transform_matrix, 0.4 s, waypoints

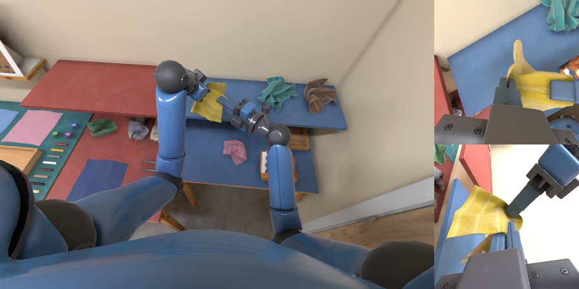R 552 42 1284, 57 82 -2, 3 0 100, 6. L 590 110 1301, 65 -20 -73, -56 -77 -29, 2. Base. Camera 98 7 1754, 51 6 -86, 11 -99 0
right matrix: -0.824 0.031 0.566 0.552 0.566 0.004 0.824 0.042 0.023 1.000 -0.021 1.284; gripper: 0.006
left matrix: 0.507 -0.561 0.654 0.590 -0.602 -0.774 -0.197 0.110 0.617 -0.294 -0.730 1.301; gripper: 0.002
base: 0.000 0.000 0.000

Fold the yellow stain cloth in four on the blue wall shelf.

right matrix: -0.925 0.027 0.379 0.517 0.380 0.027 0.925 0.031 0.015 0.999 -0.035 1.277; gripper: 0.004
left matrix: 0.597 -0.418 0.685 0.540 -0.430 -0.887 -0.167 0.106 0.677 -0.195 -0.710 1.291; gripper: 0.000
